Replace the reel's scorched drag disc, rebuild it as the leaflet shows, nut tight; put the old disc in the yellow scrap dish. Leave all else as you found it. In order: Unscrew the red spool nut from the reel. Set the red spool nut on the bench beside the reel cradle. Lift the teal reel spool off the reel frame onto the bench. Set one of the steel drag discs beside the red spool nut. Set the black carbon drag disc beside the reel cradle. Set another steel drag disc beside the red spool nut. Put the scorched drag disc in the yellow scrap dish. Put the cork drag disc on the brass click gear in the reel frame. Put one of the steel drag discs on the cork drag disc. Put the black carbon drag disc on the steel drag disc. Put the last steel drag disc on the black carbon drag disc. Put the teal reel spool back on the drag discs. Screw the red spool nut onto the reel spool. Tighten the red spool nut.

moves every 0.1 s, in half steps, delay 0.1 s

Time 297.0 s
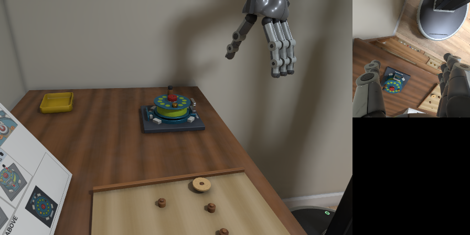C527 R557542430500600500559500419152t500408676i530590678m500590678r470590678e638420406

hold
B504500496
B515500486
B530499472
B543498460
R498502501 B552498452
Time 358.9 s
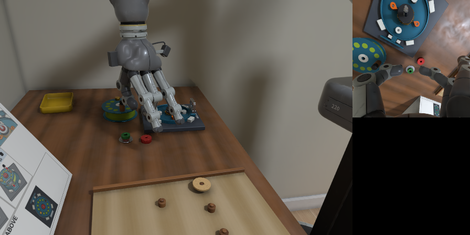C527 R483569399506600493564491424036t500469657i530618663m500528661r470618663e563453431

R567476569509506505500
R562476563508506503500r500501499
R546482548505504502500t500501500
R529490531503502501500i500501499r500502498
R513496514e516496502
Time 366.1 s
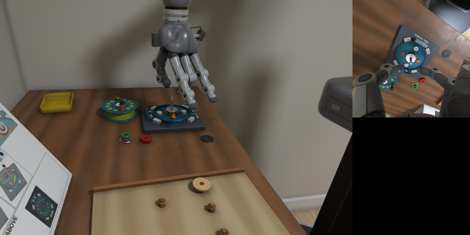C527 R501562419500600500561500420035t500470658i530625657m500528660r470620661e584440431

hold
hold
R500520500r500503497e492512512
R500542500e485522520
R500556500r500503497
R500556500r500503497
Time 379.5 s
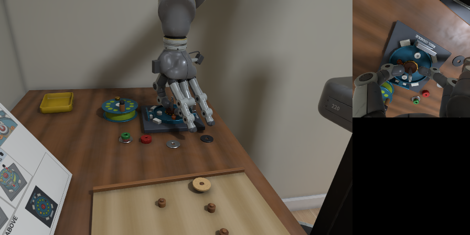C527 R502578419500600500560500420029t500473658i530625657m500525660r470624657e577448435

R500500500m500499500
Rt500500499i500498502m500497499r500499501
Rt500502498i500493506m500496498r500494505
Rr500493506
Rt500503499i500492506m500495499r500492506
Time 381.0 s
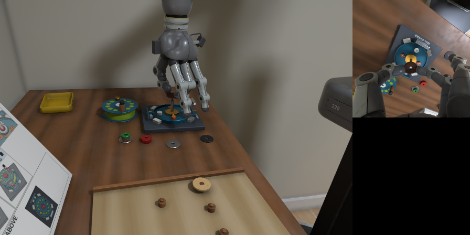C527 R501564419500600500561500420025t500474658i530600673m500522660r470601673e583441431

R423490513495524504500
R403508518493530505500
R400512517494530507500
R400512517495530509500
R400514517496532511500
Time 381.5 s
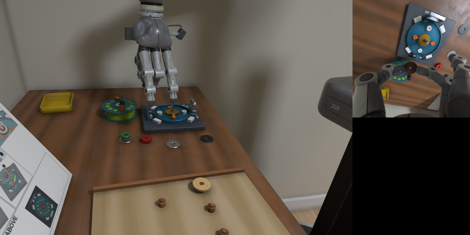C527 R482561422496600496542498409025t500474658i530600673m500522660r470601673e573448433

R399516517498532510500e442548503
R400514517498530512500e443550498
R399514517498530512500e442548492
R399512517500532511500e442550486
R400512517500532511500
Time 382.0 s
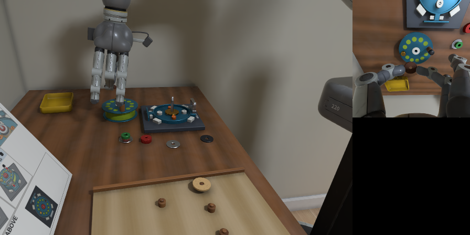C527 R454565426487599495514497401025t500474658i530600673m500522660r470601673e556462433

R400514515501530513500
R399514517501530513500
R400514517501530513500
R409514515503528512500
R419514513502526510500
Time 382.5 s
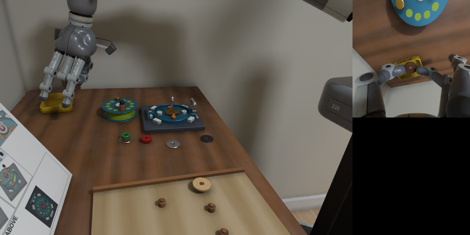C527 R426568430478597499485496401025t500474658i530600673m500522660r470601673e538479424

R439518509501520508500
R465526504502510506500
R486522504
R494510502503502503500
hold
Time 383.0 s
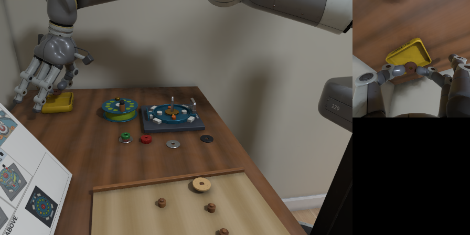C527 R413574432473596503471495405025t500474658i530600673m500522660r470601673e528493415

hold
hold
R502512504
R500526504
R500528504
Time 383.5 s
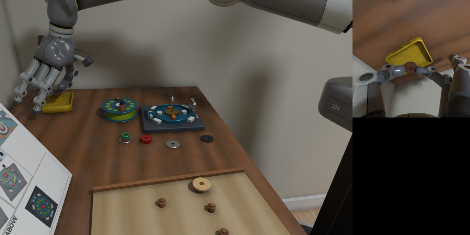C527 R413575432473596505470496405025t500474658i530600673m500522660r470601673e528493416

R500520500
hold
R500502500
hold
hold
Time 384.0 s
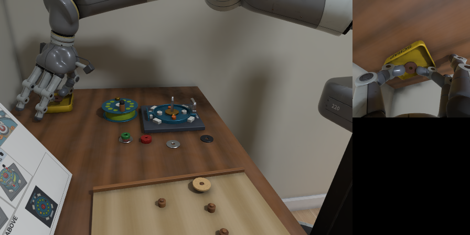C527 R413579433473596505470496405025t500474658i530600673m500522660r470601673e528495416

R500498500500498500500m500497499
Rt500501500m500499500
Rt500499500m500501500
R500496500t500497500m500502500
R500478500500502500500t500496500m500504500
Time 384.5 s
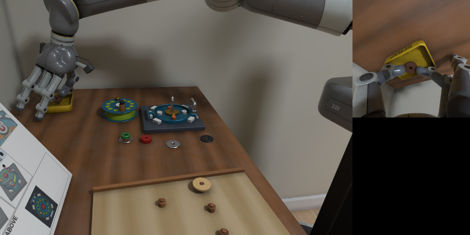C527 R413579433473596504471496404025t500473658i530600673m500522660r470601673e528495416

R505458496t500496500i500510494m500505500r500510494
R525450478499504498500t500498500i500517490m500504500r500515491
R550456459498510496500i500518489m500503500r500516490e540416522
R567472443498514494500i500514490r500513491
R574488434498514494500i500509493r500509493
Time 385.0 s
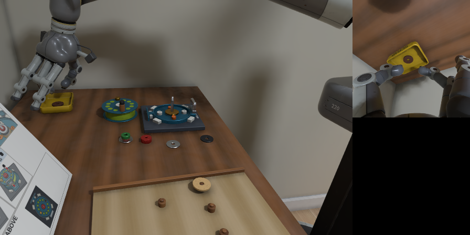C527 R418570428474596505467496406034t500470658i530615665m500527660r470614665e533483418

R577498430499514492500r500506495
R579498431499514492500i500503497r500503497
R580496433497516493500i500501499r500502498
R580496433496516491500i500501499e533446486
R579496429496514491500r500504497e530452485
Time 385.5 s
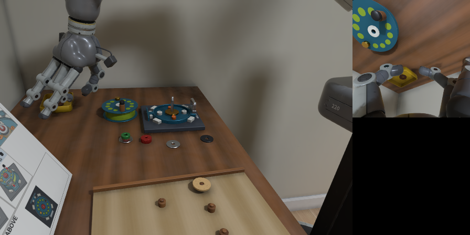C527 R442568409480598508452497412035t500469658i530624657m500528660r470622659e546458416

R577498430497514493500e528454479
R577496430497516493500r500502498
R577496430495516493500
R577496430494516492500
R577496432496514491500
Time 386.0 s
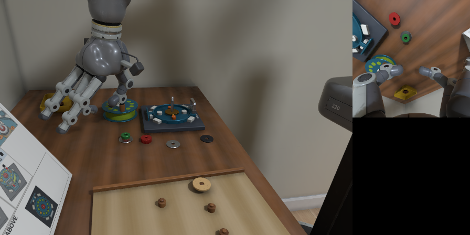C527 R462567392486599507440497420035t500469658i530625657m500528660r470625657e553448411

R579496431497514493500
R579496431495516493500e527470477
R577496432495516493500e526474480
R576498433495514493500
R577498430495514493500
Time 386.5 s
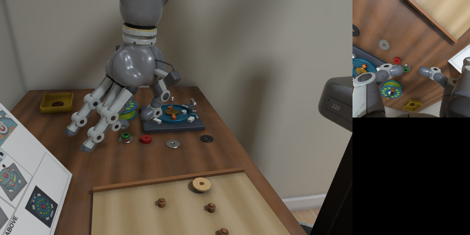C527 R486566372493600505428498431035t500469658i530625657m500528660r470625657e563436401

R579496431495516493500
R579496431495516493500
R577496432495514493500
R576498435493514494500
R570502440494514496500e521486482
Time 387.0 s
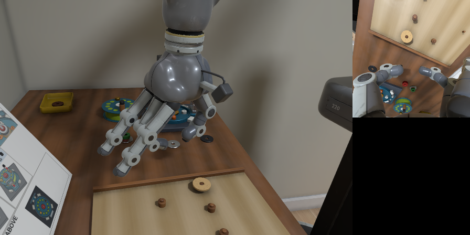C527 R506565355497600503420499441035t500469658i530625657m500528660r470625657e569430394

R547512458496510495500
R524520479
R508516492
hold
hold
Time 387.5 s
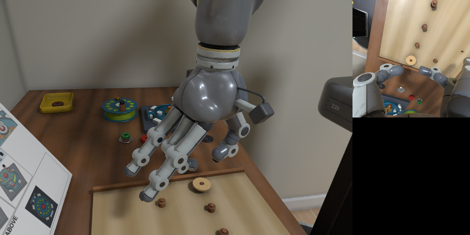C527 R517568345500600500415500447035t500469658i530625657m500528660r470625657e571429391

hold
hold
hold
hold
R498516501
R496532502
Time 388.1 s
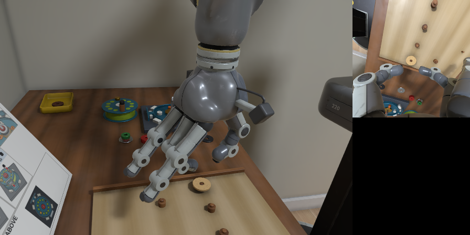C527 R517568345500600500416500447035t500469658i530625657m500528660r470625657e570429391

R496544502
R498548501
R500538500
R500524500
hold
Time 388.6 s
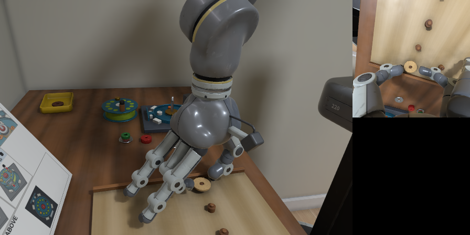C527 R517580346501600500416500447035t500470658i530625657m500528660r470625657e561435390

hold
R500500500
hold
Rt500504500m500496500
Rt500505500m500495500
Rt500505500m500495500
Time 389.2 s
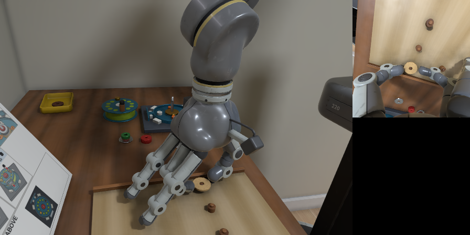C527 R517580346500600500416500446032t500471658i530625657m500526660r470625657e561435390

Rm500495500
Rt500498500m500498500
Rt500499499i500499501m500497498r500498502
R500496500t500501498i500493506m500495497r500493506
R501480502m500496498
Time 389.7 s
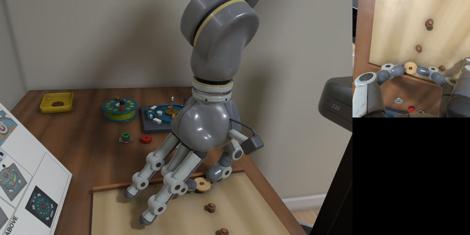C527 R517580346500600500416500446026t500473658i530624657m500522660r470624658e561435390

R499462509500496500500t500503499i500492506m500496499r500492506
R492458543500474500500i500492506r500492506
R484464579500448500500i500492506r500492506
R480474600500438500500i500492505m500495498r500492505e535500568
R479480605500436500500t500503499i500492505r500492505
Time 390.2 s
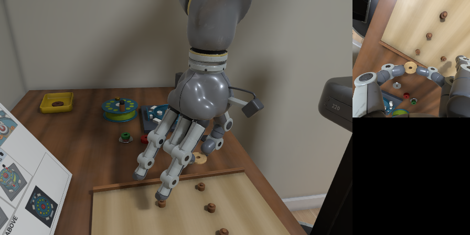C527 R514571357500600500433500426025t500473658i530612667m500521660r470612667e569431396

R481482602502434499500i500493504r500493504
R481482602502434499500i500492504r500493504
R482484601502434499500
R481484602502434499500
R481482602502434499500e526520561
